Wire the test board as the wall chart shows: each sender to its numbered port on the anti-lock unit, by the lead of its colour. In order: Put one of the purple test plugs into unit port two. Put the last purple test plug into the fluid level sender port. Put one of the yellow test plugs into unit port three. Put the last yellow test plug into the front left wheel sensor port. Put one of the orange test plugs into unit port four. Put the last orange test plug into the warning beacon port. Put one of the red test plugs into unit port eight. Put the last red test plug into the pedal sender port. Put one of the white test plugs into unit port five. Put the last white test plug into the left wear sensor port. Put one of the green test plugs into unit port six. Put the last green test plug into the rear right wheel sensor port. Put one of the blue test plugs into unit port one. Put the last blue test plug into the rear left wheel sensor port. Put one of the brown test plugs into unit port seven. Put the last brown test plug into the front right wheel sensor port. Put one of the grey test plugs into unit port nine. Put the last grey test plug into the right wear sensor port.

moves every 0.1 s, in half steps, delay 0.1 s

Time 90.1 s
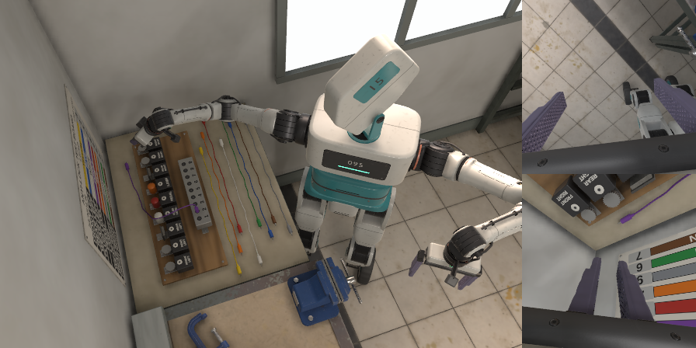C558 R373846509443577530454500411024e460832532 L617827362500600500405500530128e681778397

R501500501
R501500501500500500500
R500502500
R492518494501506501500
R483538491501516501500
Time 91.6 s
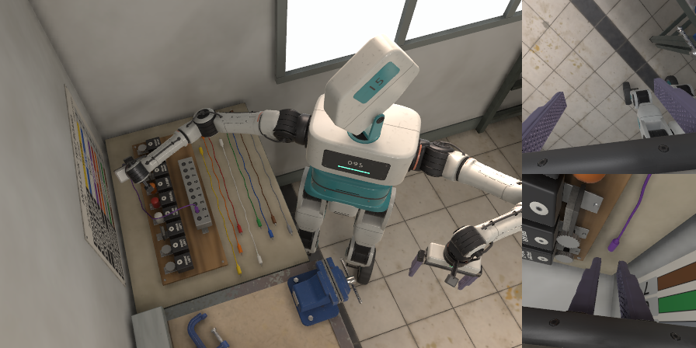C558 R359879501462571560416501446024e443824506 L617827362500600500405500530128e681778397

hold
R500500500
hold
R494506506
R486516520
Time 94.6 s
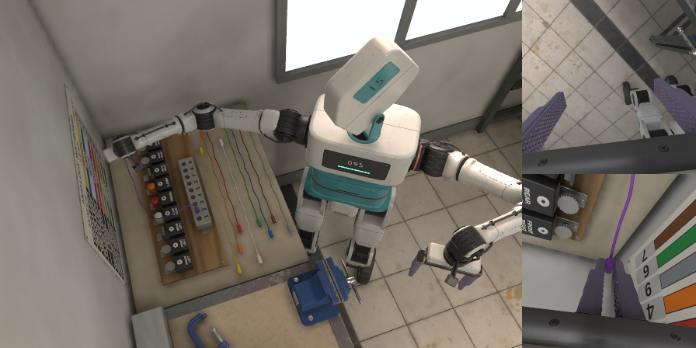C558 R356855504466583545415494447013e442815511 L617827362500600500405500530128e681778397

R546416447458504485500
R553436440456504484500
R548458446462504484500
R537472455469504485500
R535480461471504487500e500478511
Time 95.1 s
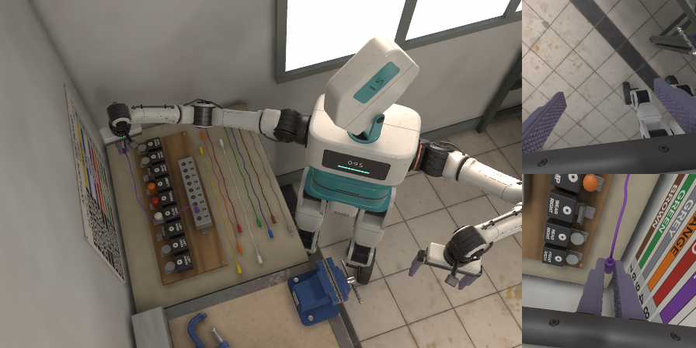C558 R368839490479597513412487454013e441811509 L617827362500600500405500530128e681778397

R535480461471502487500e504470524
R535476458469502485500e504470521
R536476457469502485500e501476516
R539474454466502483500e503482514
R548466443459504478500e504486516
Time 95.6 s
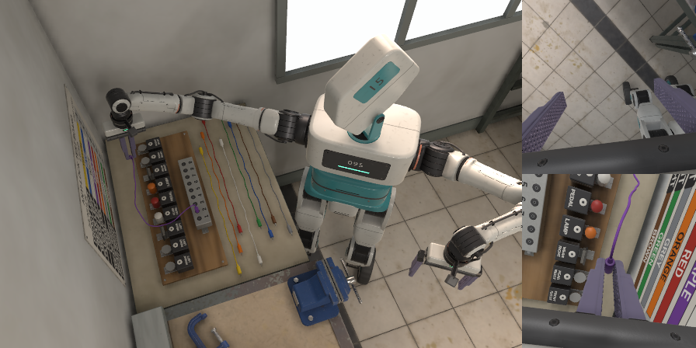C558 R378832478493598484410487459013e442805514 L617827362500600500405500530128e681777397

R558462433454504475500e507496518
R563456425452504474500
R569458419454504472500
R573470412458504474500
R569500419464502477500
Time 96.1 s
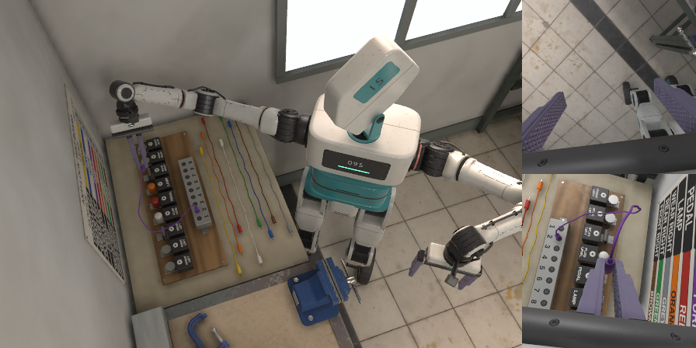C558 R396822457513583446406494468013e444808519 L617827362500600500405500530128e681777397

R548552446469500480500
R523600472475502483500
R507622490485502490500
R500628497493500496500
R500628500e521534516
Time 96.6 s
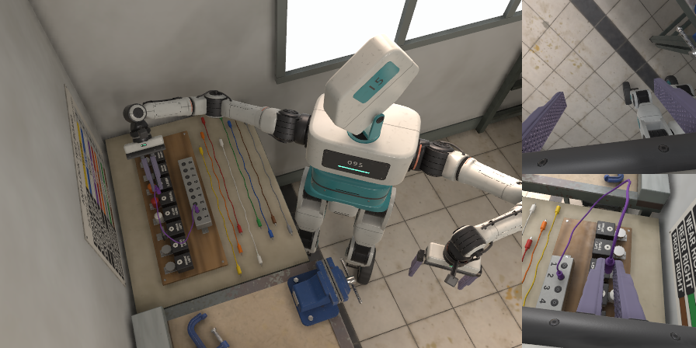C558 R402846450522569431405500469013e452821527 L617827362500600500405500530128e681777397

R500620500e518526513
R500598500
R500574500501500501500
R500556503
R500538500
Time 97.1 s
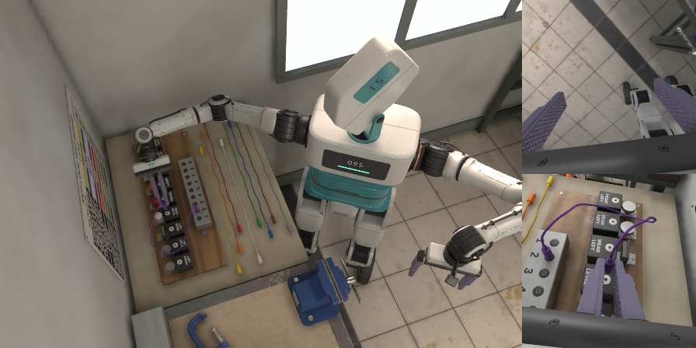C558 R402871449522569432405500469013e455827528 L617827362500600500405500530128e681778397

R500518500
hold
hold
hold
hold
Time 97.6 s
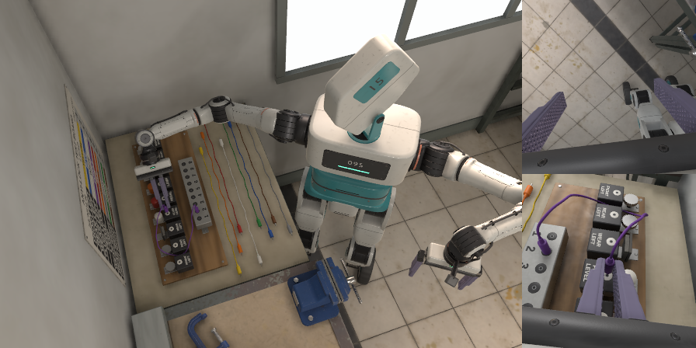C558 R402873449522570432405500469013e455828528 L617827362500600500405500530128e681778397

R499504501
R499508501
R499512501
R500514500
R500516500
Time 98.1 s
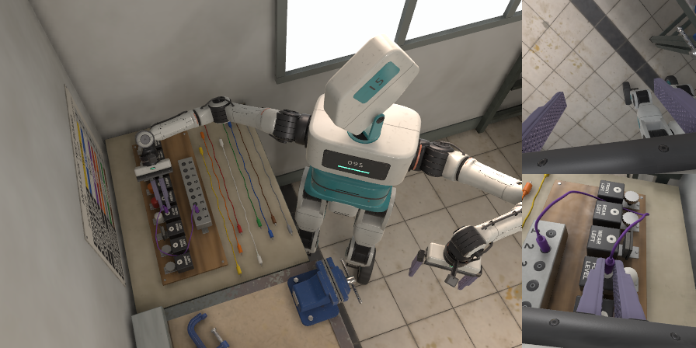C558 R402875450522569432405500469013e455829528 L617827362500600500405500530128e681778397

R499520501
R500526503504502499500
R501528504
R501532507506500497500
R503536509507500496500e497494500
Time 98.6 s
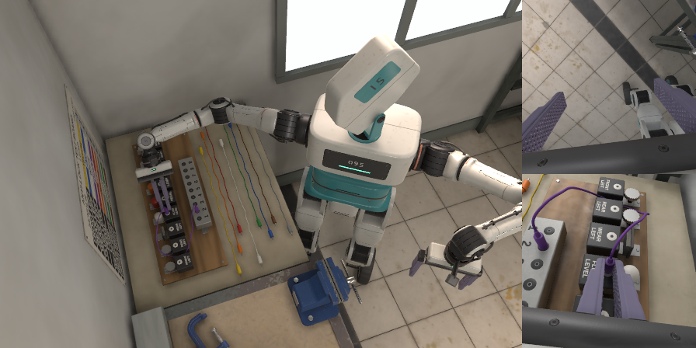C558 R402878450522569431405500470013e455830527 L617827362500600500405500530128e681777397

Re500494503
hold
R501512504507500502500
R501498501504500501500
R500494500
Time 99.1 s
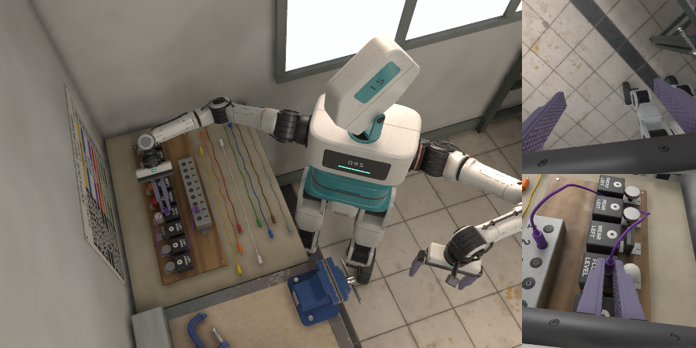C558 R402878450522570432405500470013e455829528 L617827362500600500405500530128e681778397

hold
hold
R500494500499500501500
hold
R500500500500500500500
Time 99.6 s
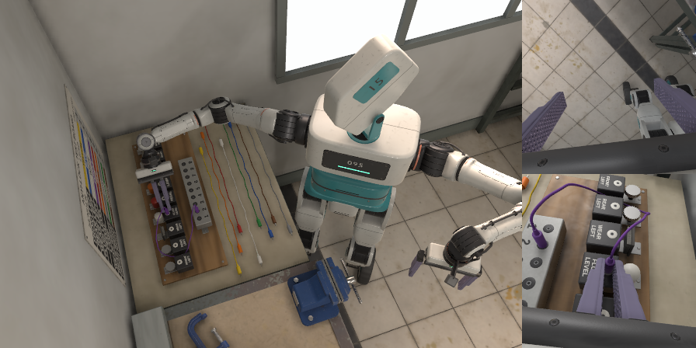C558 R402878450522570432405500470013e455829528 L617827362500600500405500530128e681778397

hold
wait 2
R501500501500500500511
hold
hold
R500500500
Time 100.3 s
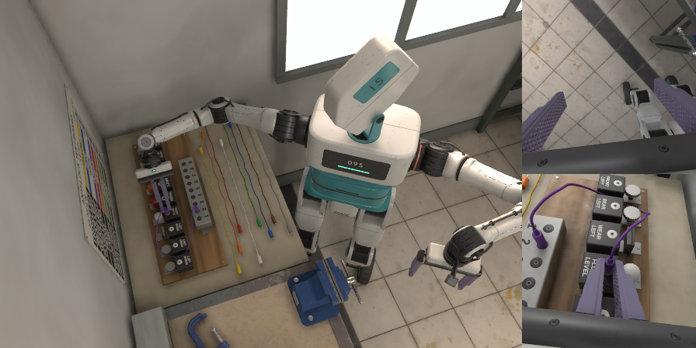C558 R402878450522570432405500470024e455829528 L617827362500600500405500530128e681777397

R500498500
R497480508
R494454520
R492424530499500499500
R495402532496500499500
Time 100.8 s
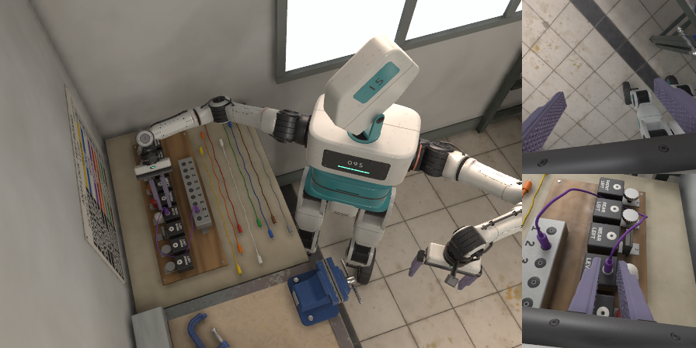C558 R401871453522570432405500470024e455827529 L617827362500600500405500530128e681778397

R525404515493500498500e514492523
R567418485490502496500
R597448459487502496500e546550525
R611478439486502497500e555566516
R616496430486502497500e556560515
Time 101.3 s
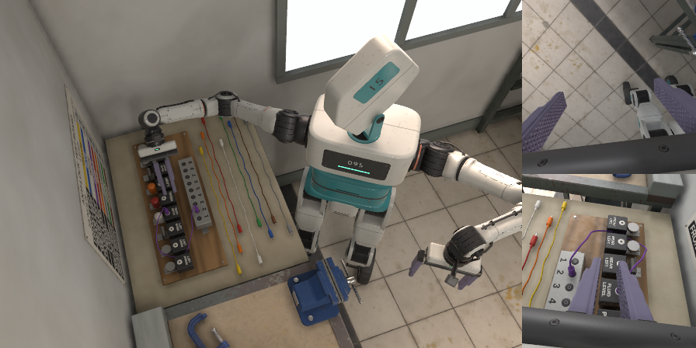C558 R416851450522564426404500472024e465834536 L617827362500600500405500530128e681777397

R617498428486500494500e555550514
R618498430483500494500e552544511
R618498430483502494500e554542509
R618498430483502494500e552540505
R617498428483500494500e548534501
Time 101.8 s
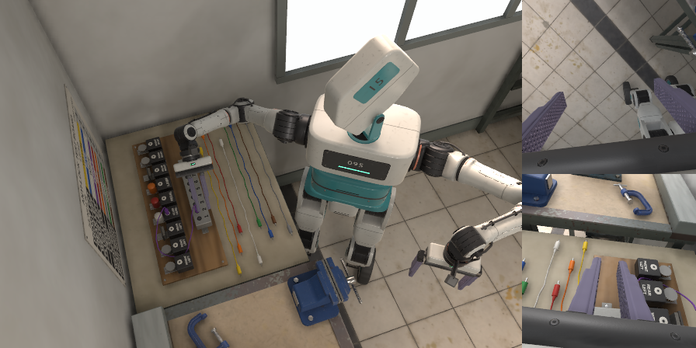C558 R448850431521553418403500474024e479846539 L617827362500600500405500530128e681778397

R618498430483500494500e544532496
R618498430483500494500e538530494
R618496430480492491500
R617496428476482484500e507530473
R616498430475478483500e503532469
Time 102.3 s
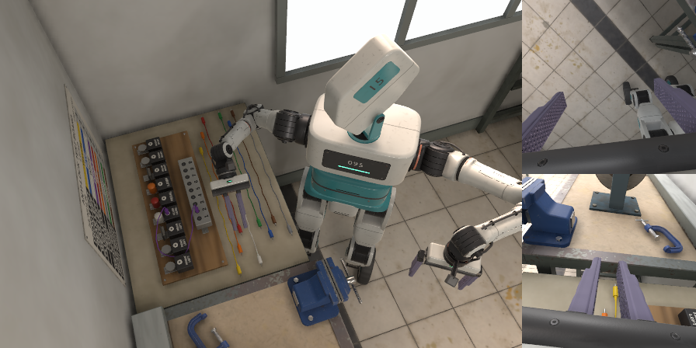C558 R480850412527538412404502471024e487854536 L617827362500600500405500530128e681778397

R616500430472482485500e515540461
R617500431472490488500e539550457
R616500432473496490500e564554454
R601498441476502493500e577548459
R583498453483508497500
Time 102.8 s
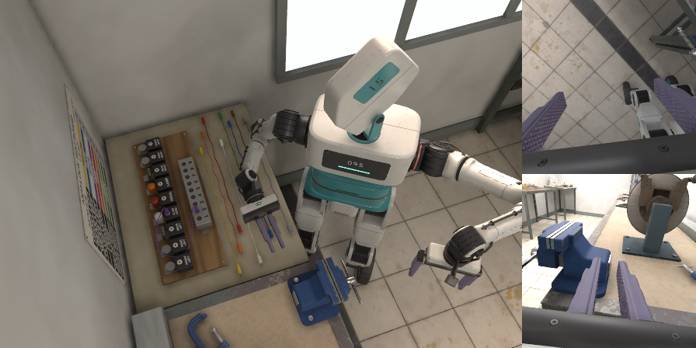C558 R510850394539511409408504461024e500867525 L617827362500600500405500530128e681777397

R551498473490506498500
R521496488
hold
R500502500500500500500
R501502501
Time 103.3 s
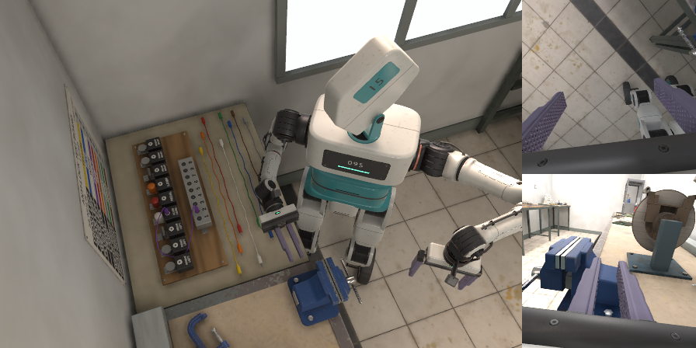C558 R519849388536505407407503464024e506869522 L617827362500600500405500530128e681778397

hold
hold
B502500493
B507500479
R499500499 B512500462
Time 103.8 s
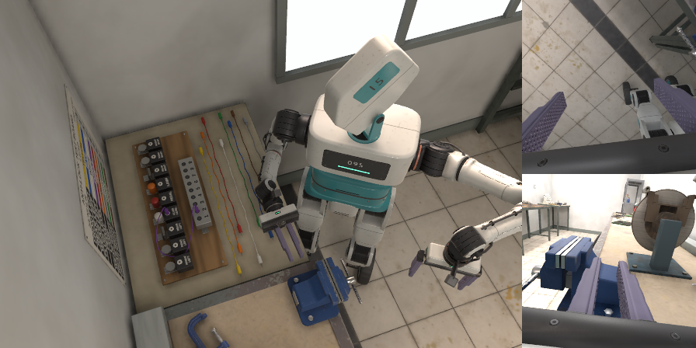C558 R518849389534505406406503466024e507869523 L615827361500600500405500531128e678778393

B516499448
R497500500 L496500499 B518499438
B520499435
B519499437
B517499444
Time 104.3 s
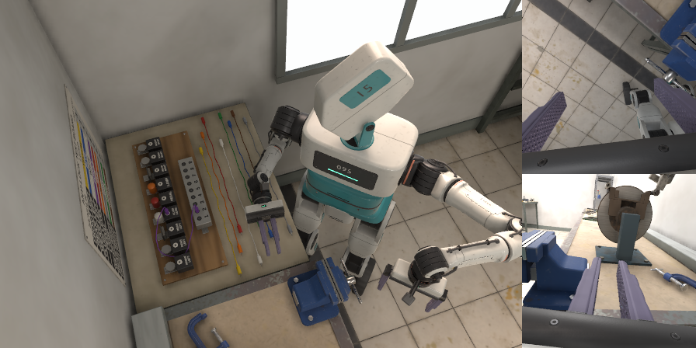C558 R496849395514505401401503486024e514869528 L584827346500600500414500551128e652777363

B513499456
B509499472
R501500499 L503500500 B503500488
L506500500 B500500494
B499500490
